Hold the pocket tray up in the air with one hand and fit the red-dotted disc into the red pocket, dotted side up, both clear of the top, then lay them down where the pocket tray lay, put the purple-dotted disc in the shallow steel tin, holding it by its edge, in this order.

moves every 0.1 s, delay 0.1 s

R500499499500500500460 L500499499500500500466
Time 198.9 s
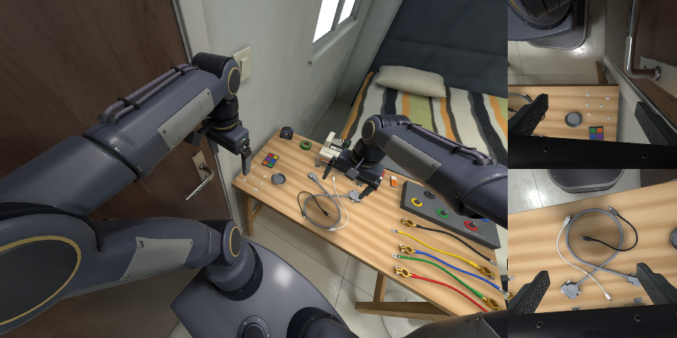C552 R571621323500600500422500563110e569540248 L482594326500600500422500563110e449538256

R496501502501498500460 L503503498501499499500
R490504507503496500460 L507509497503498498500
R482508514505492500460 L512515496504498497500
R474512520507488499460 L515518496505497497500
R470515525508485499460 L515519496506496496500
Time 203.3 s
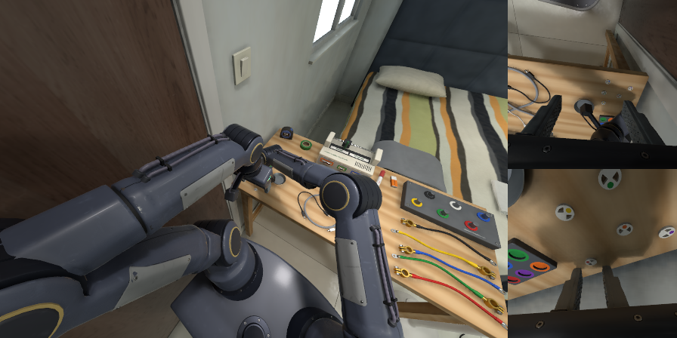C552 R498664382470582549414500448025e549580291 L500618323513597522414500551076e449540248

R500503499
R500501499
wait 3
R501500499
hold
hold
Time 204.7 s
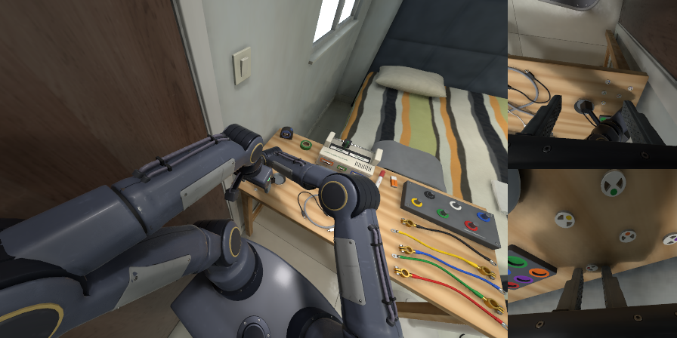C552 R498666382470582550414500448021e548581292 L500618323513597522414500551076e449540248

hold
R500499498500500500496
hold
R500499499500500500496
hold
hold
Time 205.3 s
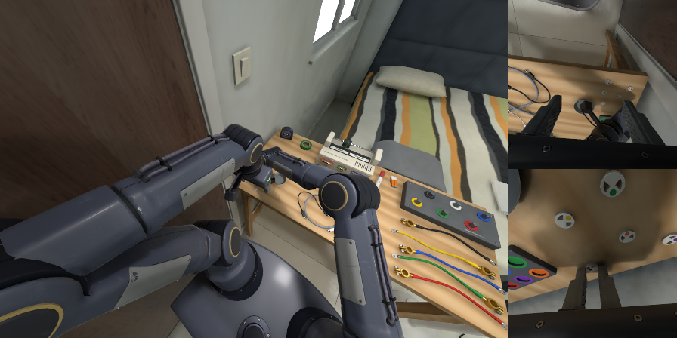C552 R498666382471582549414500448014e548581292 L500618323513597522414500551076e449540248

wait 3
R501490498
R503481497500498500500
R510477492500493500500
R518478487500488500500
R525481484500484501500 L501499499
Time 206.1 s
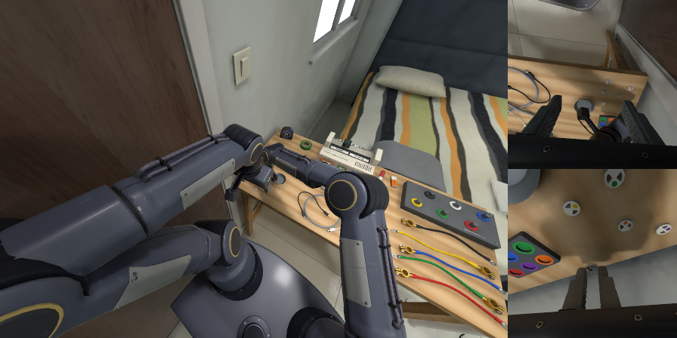C552 R500660380469582548417500445014e553578290 L500618322513597522414500551076e449540248

R527486481500482501500
R529488480500481500500
R528488480500481500500
R529488480500480500500
R530488480500480500500
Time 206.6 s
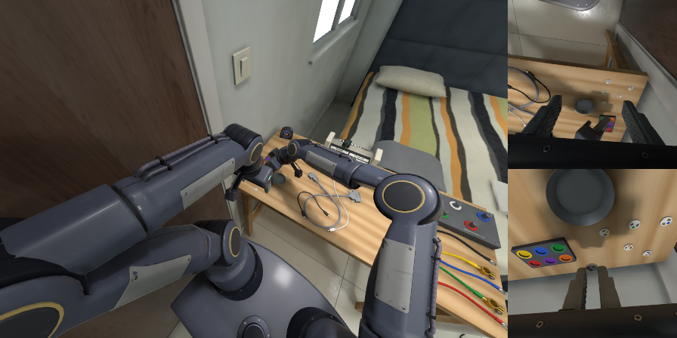C552 R514652371455582536439501421014e576577286 L500617323513597522414500551076e449540248

R529489480499481500500
R529489480499481500500
R530489480500481500500
R530489480500482500500
R528489480500482500500
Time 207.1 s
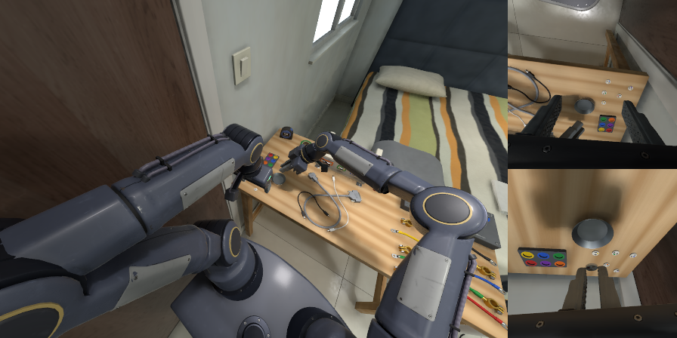C552 R531646361445582517471501404014e592581280 L500617323513597522414500551076e449540248

R526490482500483500500
R520492486499487500500
R512495491499492500500
R505497495500496500500
hold
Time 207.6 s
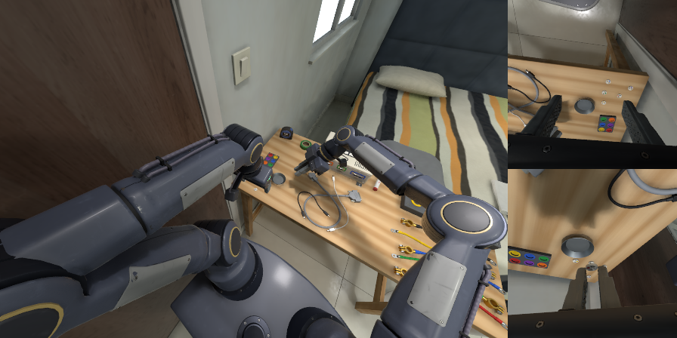C552 R543642353442582502497500400014e598583277 L500617323513597522414500551076e448540248

R501499498
hold
hold
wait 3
R499500500
hold
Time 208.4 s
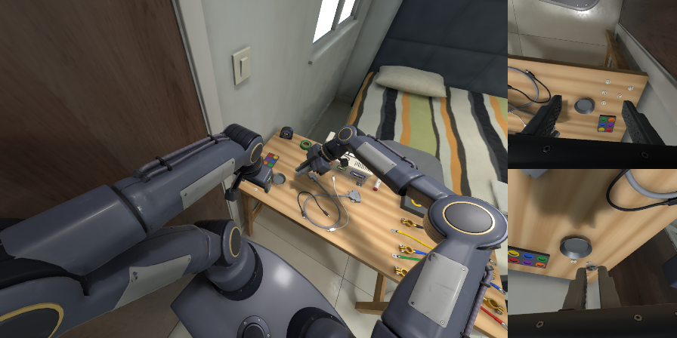C552 R543642352442582501498500400014e598583277 L500617323513597522414500551076e449540248

hold
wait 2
L501499500500500499500
L504498503499501497500
L508497506498501494500
L510497509497501492500
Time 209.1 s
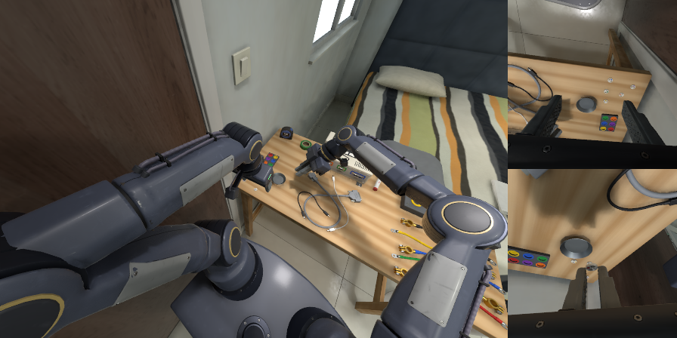C552 R543642353442582501498500400014e598583277 L501617324516596521415503552076e448540249

L512497513496502491500e492494528
L514497517495502490500e490494535
L516499520494501489500e492494540
L517502524494501489500e496495542
L517505527494500490500e500496547
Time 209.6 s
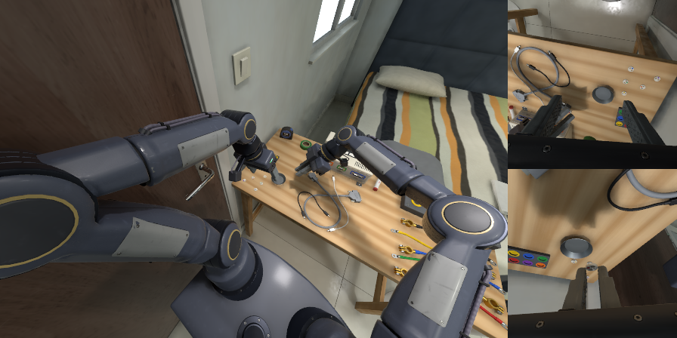C552 R543642353442582501498500400014e598583277 L508616332532594512418522553076e445537264

L517510531494499491500e504497550
L517515533495498493500e510498551
L515521534496498495500e516500551
L513527536496497498500e522503551
L512532536497497501500e528505548
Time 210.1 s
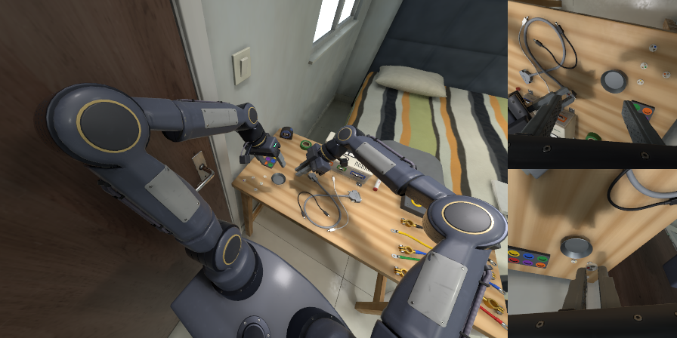C552 R543642352442582501498500400014e598583277 L518625351546589502421540547076e448536291

L510536535500497503500e534507544
L506537533502498505500e538507538
L503538533503498507500e542509535
L501536532505499509500e544511529
L500533530506500510500e544512522
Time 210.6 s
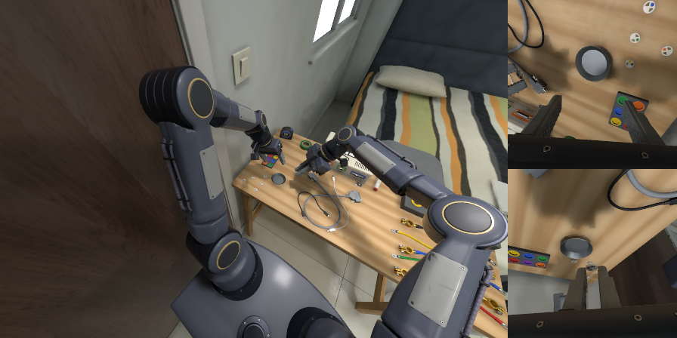C552 R543642352442582501498500400014e598583277 L522645370538592504416532544076e467540314

L498528528507501510500e543513517
L497522525508501510500e540512512
L497517523508501510500e537511507
L497513520507502509500e533511505
L498509517507502507500e528510503
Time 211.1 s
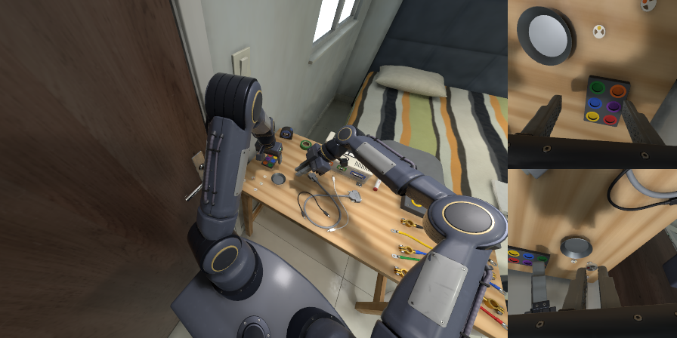C552 R543642352442582501498500400014e598583277 L521659385520597515413510549076e489546323

L498505513506502505500e521507501
L499502508504501504500
L499501504
L500500501501500501500
hold
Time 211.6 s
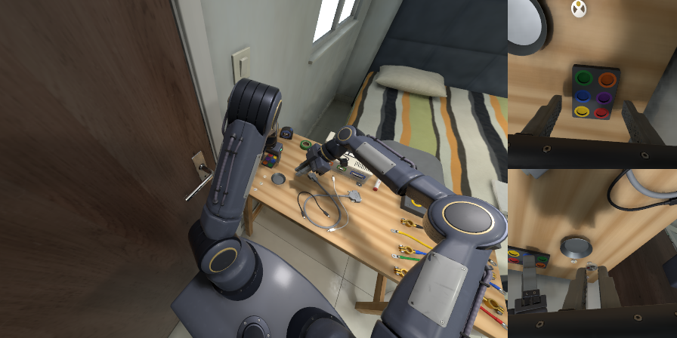C552 R543642352442582501498500400014e598583277 L520661390514597522414501551076e499549323

hold
L500500499
L500505498
L499509498
L499510499
L499509499
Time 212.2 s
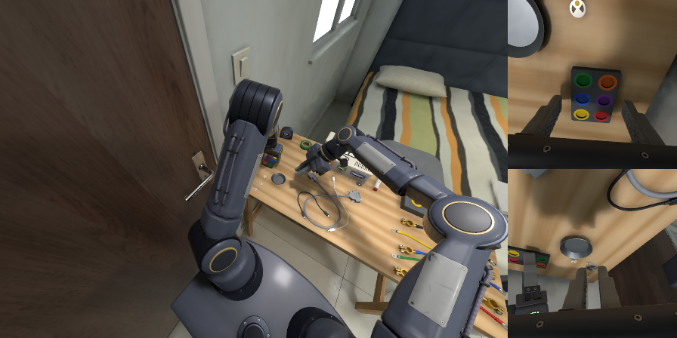C552 R543642352442582501498500400014e598583277 L520664390513597522414500551076e499550324

L500506499
hold
L500500499
hold
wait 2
L500499499501501500472
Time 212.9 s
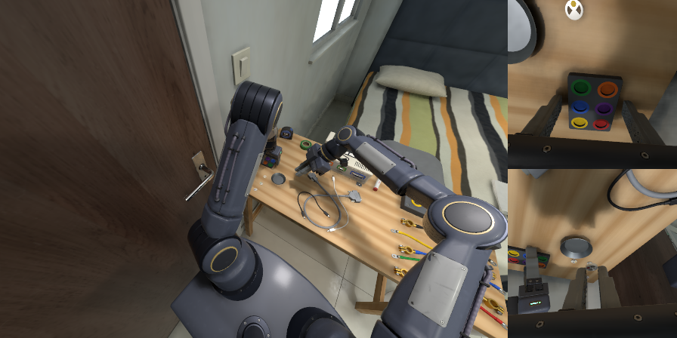C552 R543642352442582501498500400014e598583277 L520667391513597522414500551076e500552326

hold
L500498499500500500500
hold
L500499499
hold
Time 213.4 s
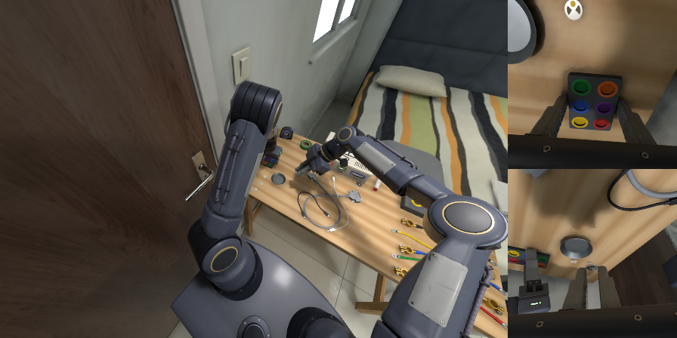C552 R543642352442582501498500400014e598583277 L520667391513597522414500552059e500552326

hold
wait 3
L500491498
L500483496500502500500
L500478492500508500500
L500478487500513500500
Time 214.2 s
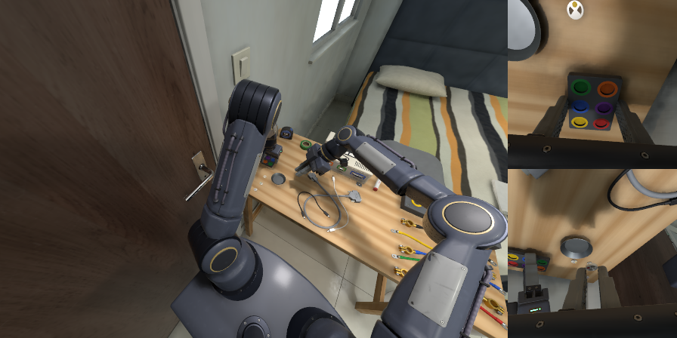C552 R543642352442582501498500400014e598583277 L520663390514597522415500553059e498550324

L500482484500517500500
L500487482500518500500
L500490482500518500500
L500491482500518500500
L500490482500519500500
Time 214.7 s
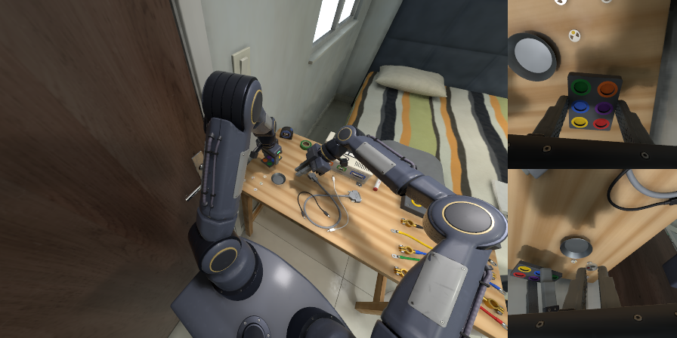C552 R543642352442582501498500400014e598583277 L520655383519597518432500573059e488543319

L499490482500519500500
L499490482500518500500
R499499500 L500491481500518500500
R494498503 L500491481500518500500
R488496508 L500491482500518500500
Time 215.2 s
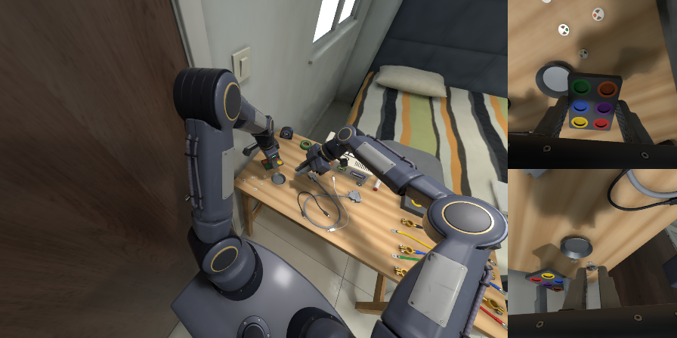C552 R543642353442582501498500400014e598583277 L519650373524597509465500594059e478540316

R479494515 L499490482500519500500
R473493521 L499491483500518500500
R471493521 L499493485500514500500
R474494519 L500495489500510500500
R481498514 L500496493500506500500
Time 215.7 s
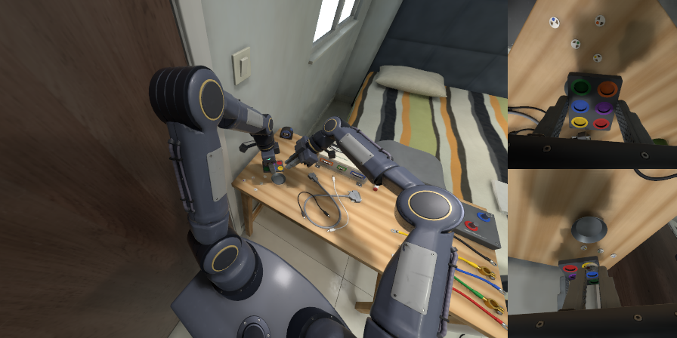C552 R533639360442582501498500400014e586586285 L519646365526597502494500600059e472538312

R488503509
R494506504
R498507500
R500504499
R500501499
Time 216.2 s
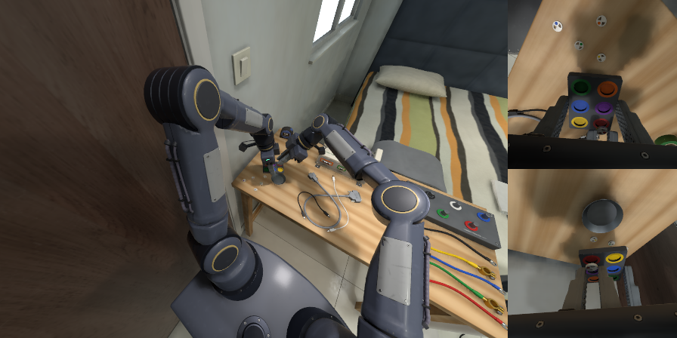C552 R525641366442582501498500400014e579589290 L519645362526597500502500600059e471538312

R500500499
hold
hold
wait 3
R500498498
hold
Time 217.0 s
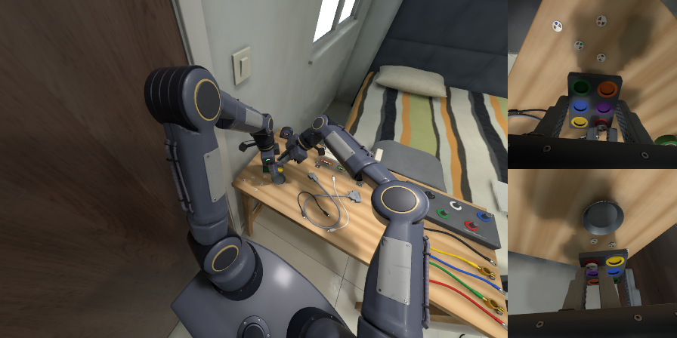C552 R526642366442582501498500400014e579589290 L519645363526597500502500600059e471538312

hold
hold
R500500499
R500501499
R500502498
hold
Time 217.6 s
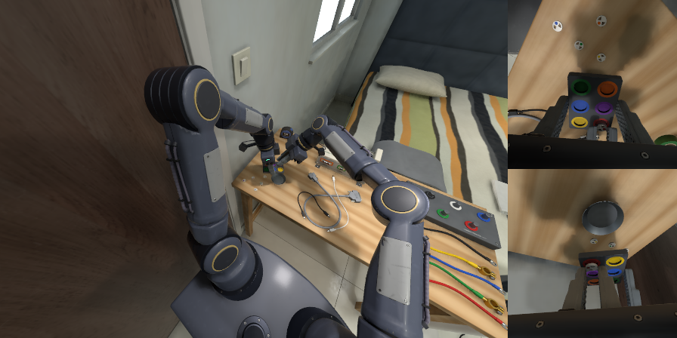C552 R525642366442582501498500400014e579589290 L519645363526597500502500600059e471538312

R501500499
R500500499
hold
R500501498
hold
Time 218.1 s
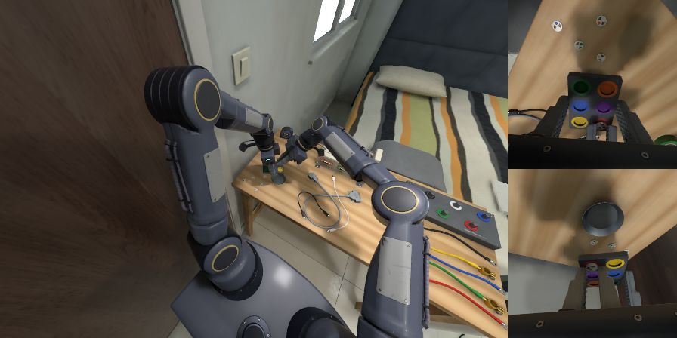C552 R525643366442582501498500400014e579590290 L519645363526597500502500600059e471538312

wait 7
R500499499500500500510
R500499499500500500508
hold
hold
hold
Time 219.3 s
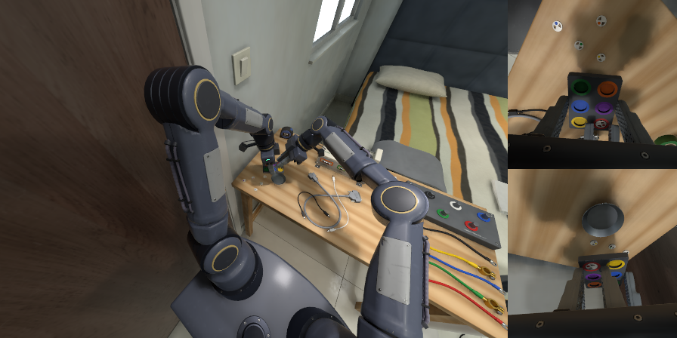C552 R526643366442582501498500400024e579590290 L519645363526597500502500600059e471538312

hold
hold
hold
R501493497500499499503 L500502504500494500500
R504489493500499497500 L501505510500488500500
R510498484500499491500 L501507513500485500500
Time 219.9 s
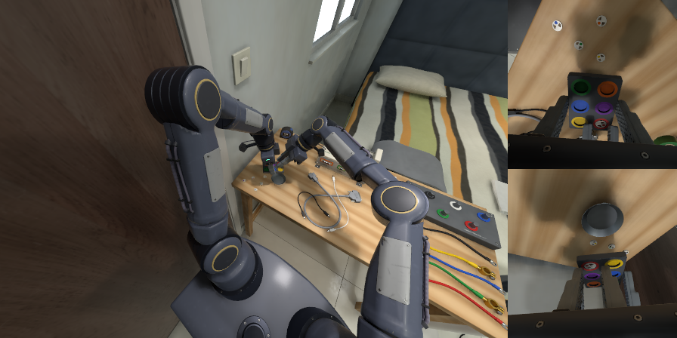C552 R526642366443582501499500400022e579589290 L519646363526597501498500600059e471538312

R517510475500498486500 L501509515501483500500
R518515473500498486500 L501509516501482500500
R516514477500498488500 L501508516500482500500
R512511483500499491500 L500508516500482500500
R507507489500499494500 L500509516500481500500
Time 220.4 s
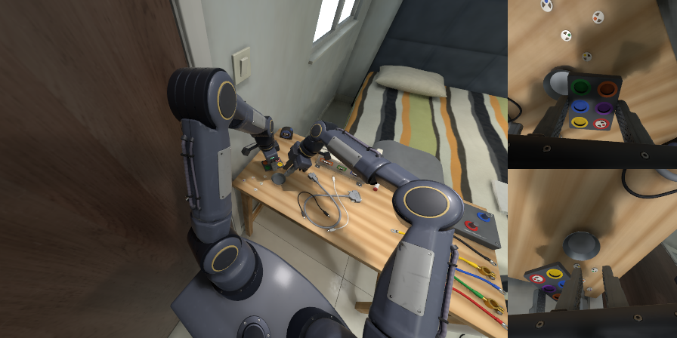C552 R533646356461592499502500400025e584579284 L520651372525597509467500594059e478541316

R504502494 L500509515501482500500
R501500496 L500509516501482500500
L501508515500482500500
L501508516500482500500
L500509515500482500500
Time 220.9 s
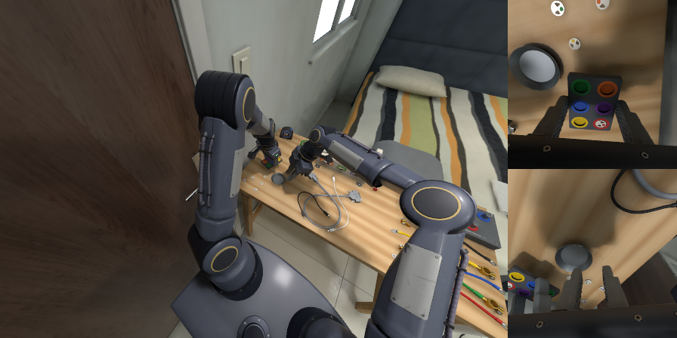C552 R535648353466594499502500400025e584577282 L520656382520597517436500577059e487544320

L499509515501482500500
L500510513501485500500
L501510510500488500500
L500510506500492500500
L500509502501496500500
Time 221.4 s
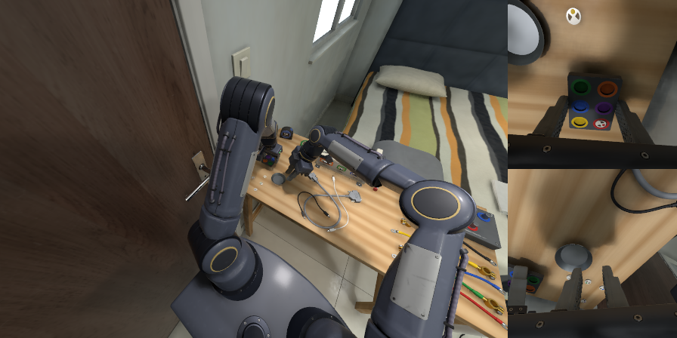C552 R535648353466594499503500400025e584577282 L520662389514597522416500555059e496549324

L499507500
L499506499
L500503499500500500500
L501501499
hold
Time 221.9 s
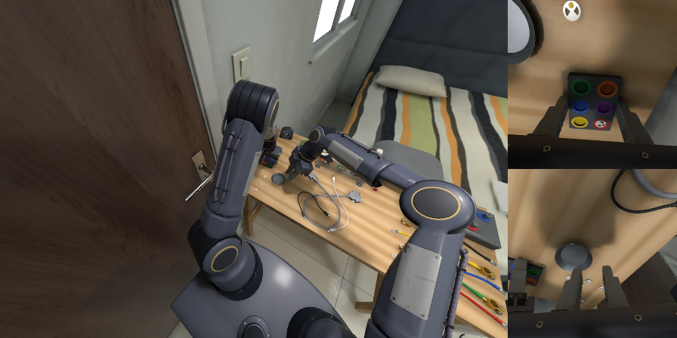C552 R535648353466594499503500400025e584577282 L520666390513596523414500552059e498551326

hold
L500499498500500500514
hold
hold
hold
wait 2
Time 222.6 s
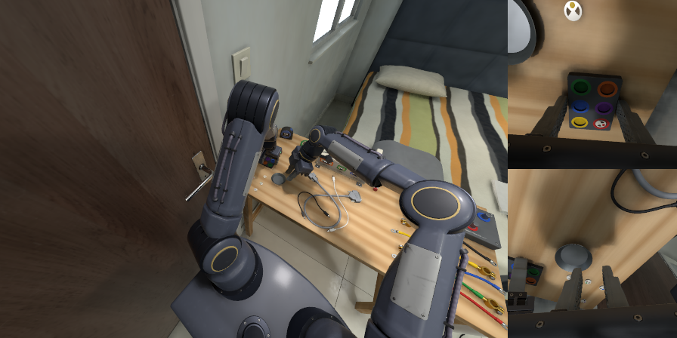C552 R535648353466594499503500400025e584577282 L520667390513597522414500552069e498551326

L500498499
L501492500
L502483501
L505473505e503493489
R499500499 L509467510
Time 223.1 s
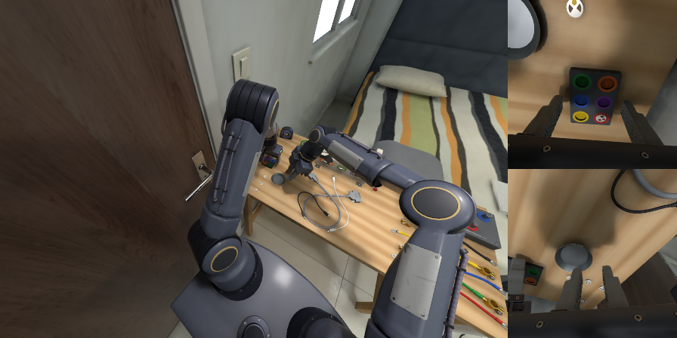C552 R535648353466594499503500400025e584577282 L520663391513597522414500552073e498550325

R493501500 L515463517
R485502501 L517461522
R472503503 L519460523
R462505505 L520458523
R455506506 L519459523
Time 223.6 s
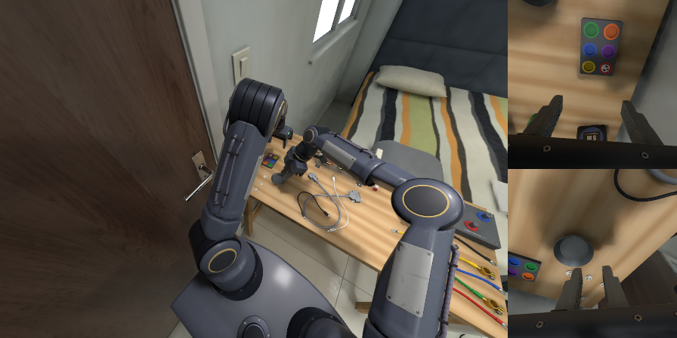C552 R530649353466594499503500400025e580578284 L527646399513597522414500552073e500549322

R452507506 L518462522
R449507506 L517467519
R451507506 L513473514
R453507506 L509480509
R456507505 L506487505
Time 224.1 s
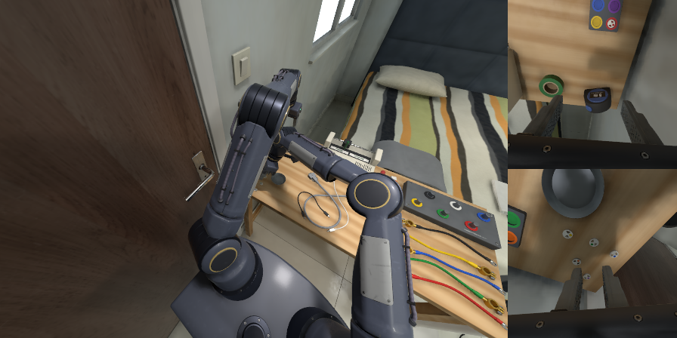C552 R505653357466594499503500400025e561583292 L536626411513597522414500552073e504553326

R465509504 L503494502
R475512502
R487512500
R496509500
R500505499
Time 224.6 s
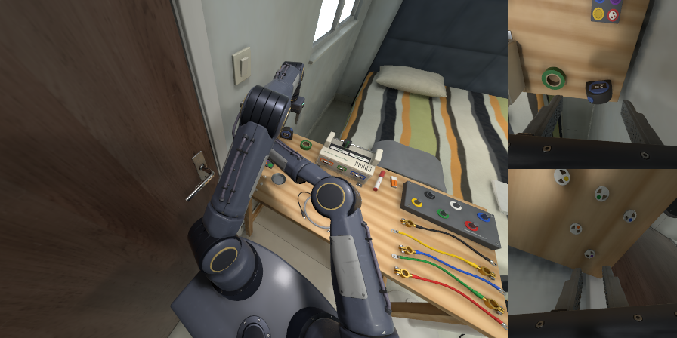C552 R486660360466594499503500400025e547591295 L539622414513597522414500552073e505555327

R500503499
hold
hold
hold
R500504498
R500510499
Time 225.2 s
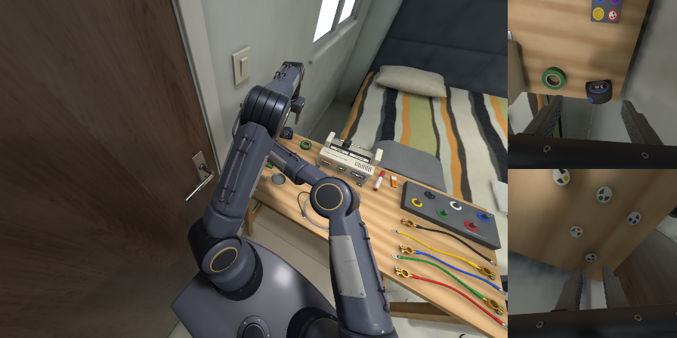C552 R486662360466594499503500400025e546592295 L539622414513597522414500552073e505555327

R501511499
R501508499
R500506499
hold
hold
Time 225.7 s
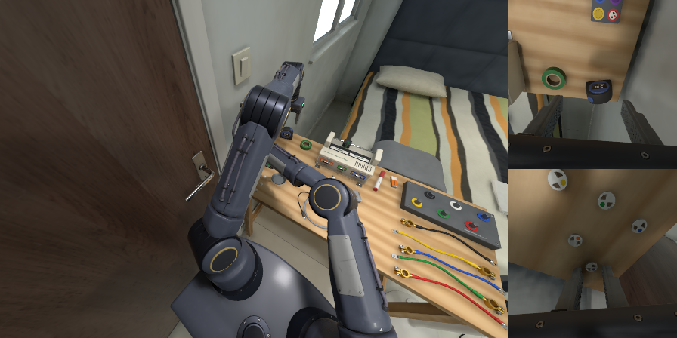C552 R486667360466594499503500400025e546595296 L539622414513597522414500552073e505555327

hold
R500499498500501500496
hold
hold
hold
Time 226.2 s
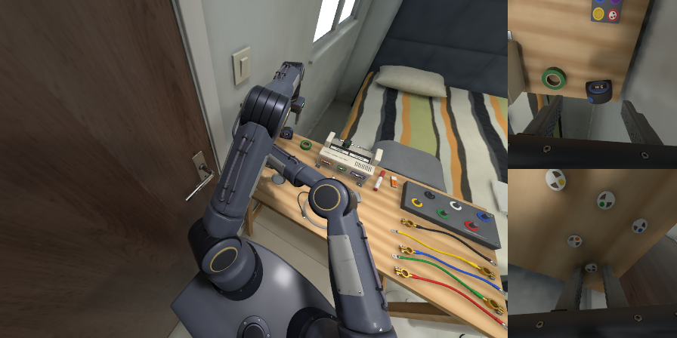C552 R486667360466594499502500400025e546594296 L539622414513597522414500552073e505555327

hold
R501499499500500500496
hold
R500499499500500500496
hold
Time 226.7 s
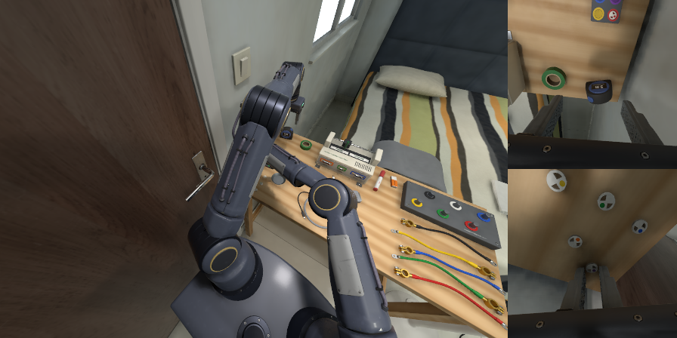C552 R486667360466594499502500400015e546594296 L539622414513597522414500552073e505555327

R500499498501500500496
hold
hold
hold
hold
R500493499
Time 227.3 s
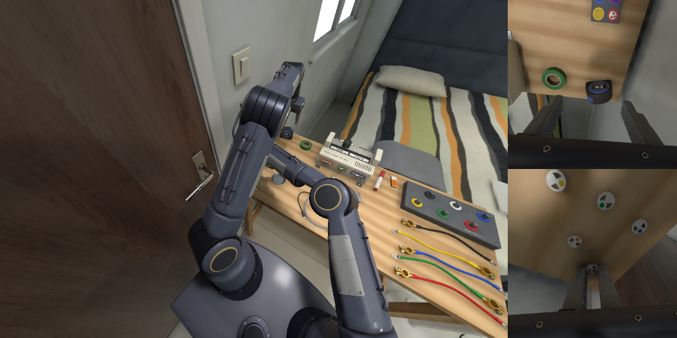C552 R486667360466594500502500400014e547594296 L539622414513597522414500552073e505555327

R501485499
R508479499
R518478499
R531485499
R542493499e532494498
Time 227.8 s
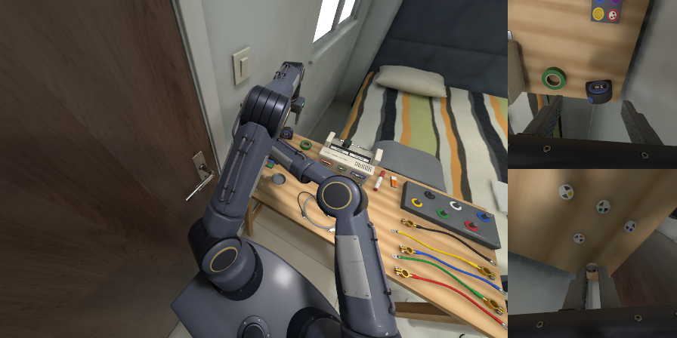C552 R491658361466594500502501400014e550589295 L539622414513597522414500552073e505555327

R548497499e535497498
R550498500e534498496
R548498499
R545499499
R538500499
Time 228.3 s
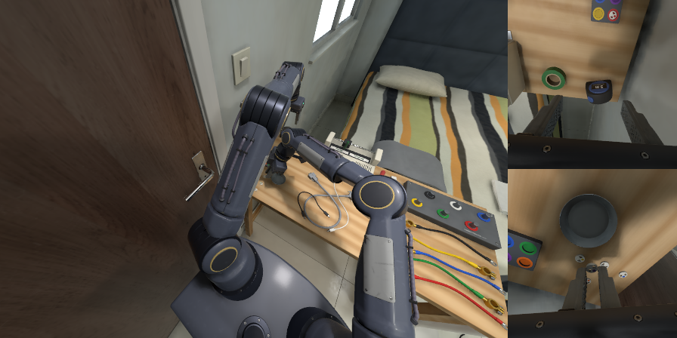C552 R514657361466594500502500400014e568586292 L539622414513597522414500552073e504555327

R530501500
R517504499
R507507499
hold
R500502499
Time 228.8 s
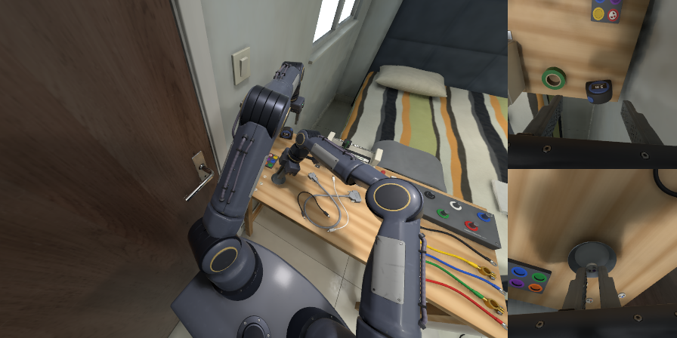C552 R527660361466594500502500400014e575587290 L538622414513597522414500552073e504555327

hold
hold
hold
R500503498
R501507498
R501509498
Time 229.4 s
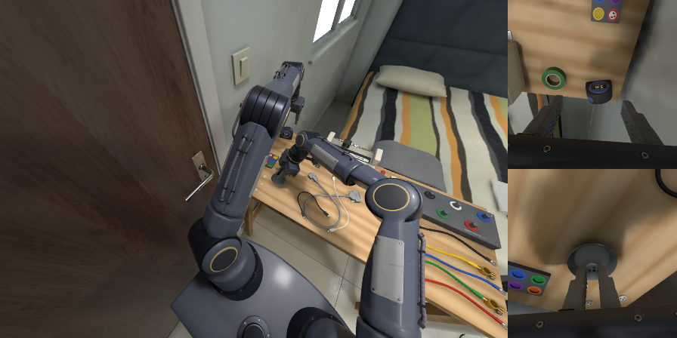C552 R527661361466594500502500400014e576587290 L539622414513597522414500552073e504555327

R501508499
R501507499
R501506499
R500503498
R500501498
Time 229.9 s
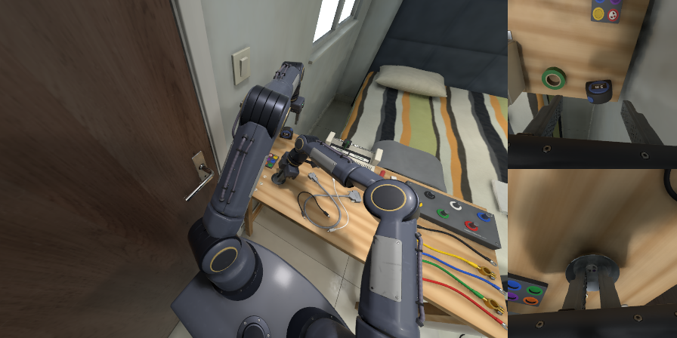C552 R527665361466594500502500400014e576589291 L539622414513597522414500552073e504555327

hold
hold
R500499499499500500510
R500499499499500500505
hold
hold
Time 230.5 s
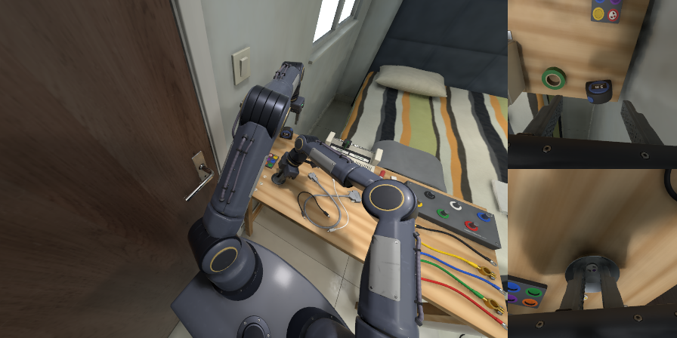C552 R527666361466594499502499400024e576590291 L539622414513597522414500552073e504555327

R500495498
R500489499
R500481499501499500531
R500474498
R500467498500500500500
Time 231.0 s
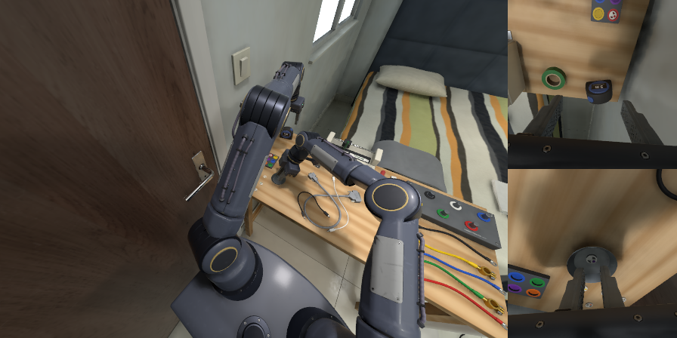C552 R528660361466594499502500400019e576588290 L539622414513597522414500552073e504555327

R499462499
R499462499
R500467499
R500475499
R500482499
